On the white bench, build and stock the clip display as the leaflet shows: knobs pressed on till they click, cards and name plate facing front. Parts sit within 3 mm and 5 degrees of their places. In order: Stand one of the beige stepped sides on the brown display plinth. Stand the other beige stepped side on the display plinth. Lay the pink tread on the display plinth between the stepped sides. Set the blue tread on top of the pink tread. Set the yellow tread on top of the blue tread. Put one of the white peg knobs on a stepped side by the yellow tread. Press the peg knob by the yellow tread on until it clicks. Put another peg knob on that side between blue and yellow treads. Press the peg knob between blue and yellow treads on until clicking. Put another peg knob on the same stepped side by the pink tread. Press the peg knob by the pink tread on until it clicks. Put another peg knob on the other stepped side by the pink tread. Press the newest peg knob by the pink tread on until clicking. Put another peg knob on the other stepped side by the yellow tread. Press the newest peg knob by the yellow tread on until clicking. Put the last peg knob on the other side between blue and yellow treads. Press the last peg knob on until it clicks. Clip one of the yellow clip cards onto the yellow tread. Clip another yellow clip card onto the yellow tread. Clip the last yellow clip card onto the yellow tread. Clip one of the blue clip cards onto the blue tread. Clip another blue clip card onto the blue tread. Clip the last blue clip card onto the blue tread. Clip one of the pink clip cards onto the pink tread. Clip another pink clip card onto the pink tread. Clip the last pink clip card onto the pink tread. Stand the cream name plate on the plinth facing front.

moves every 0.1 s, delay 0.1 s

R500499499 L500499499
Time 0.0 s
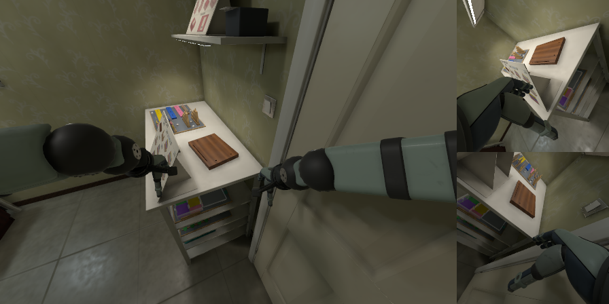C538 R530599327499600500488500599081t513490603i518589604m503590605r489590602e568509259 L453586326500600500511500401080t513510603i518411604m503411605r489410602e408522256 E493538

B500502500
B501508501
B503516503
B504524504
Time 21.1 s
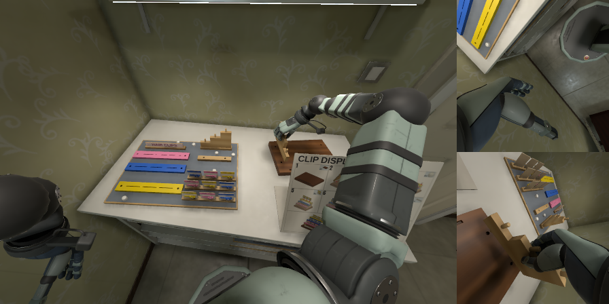C547 R565619383509597522401510494009t514531605i518553603m504552601r490564602e579541313 L421595250490555417527421445080t513510603i518411604m503410605r489410602e416510223 E474547

R499514500500499500500
R498511500
R498506499
hold
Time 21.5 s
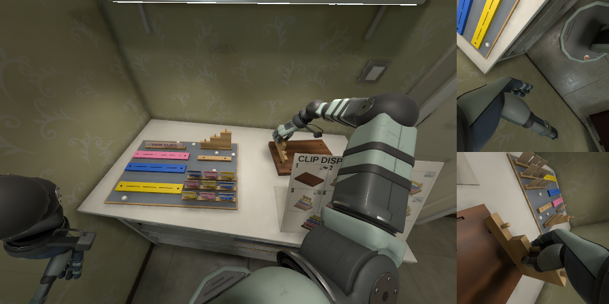C548 R564625383508597522401510493009t514531605i518553603m504552601r490564602e579544314 L421595250490555417527421445080t513510603i518411604m503410605r489410602e416510223 E474547

hold
hold
hold
hold
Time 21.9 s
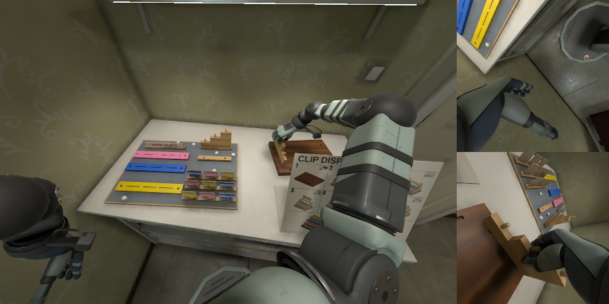C548 R564625383508597522401510493009t514531605i518553603m504552601r490564602e579544315 L421595250490555417527421445080t513510603i518411604m503410605r489410602e416510223 E474547

R500499498
R500500498
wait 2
R499499498
R500500498
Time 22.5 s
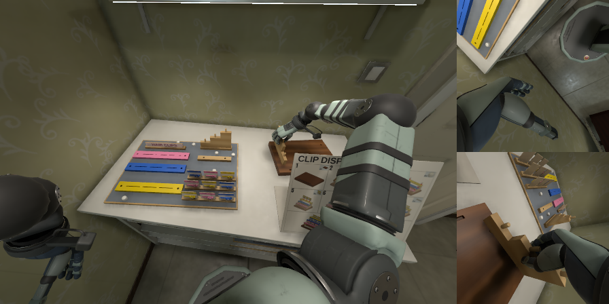C548 R564625383508597522401510493009t514531605i518553603m504552601r490564602e579544315 L421595250490555417527421445080t513510603i518411604m503410605r489410602e416510223 E474547

hold
R500501498
R499501499
R499500499
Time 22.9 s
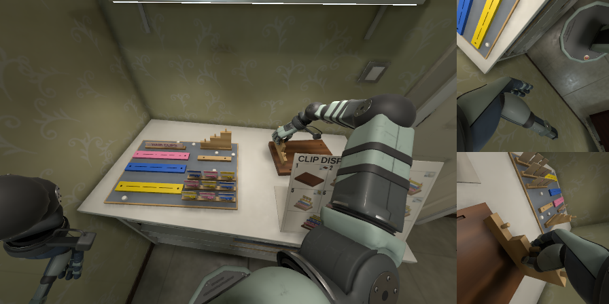C547 R564626383508597522401510493009t514531605i518553603m504552601r490564602e579545315 L421595250490555417527421445080t513510603i518411604m503410605r489410602e416510223 E474547

hold
hold
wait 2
R500501498
R499503498
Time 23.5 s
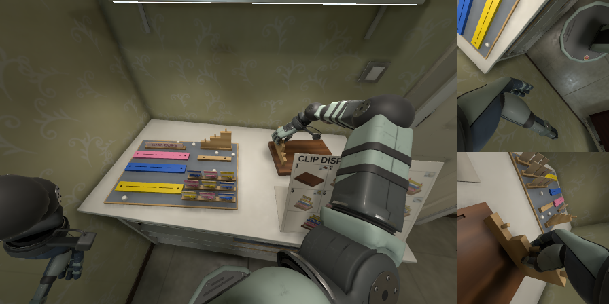C547 R564627383508597522401510493009t514531605i518553603m504552601r490564602e579545315 L421595250490555417527421445080t513510603i518411604m503410605r489410602e416510223 E474547

R499504498
R499503499
R500501499
hold
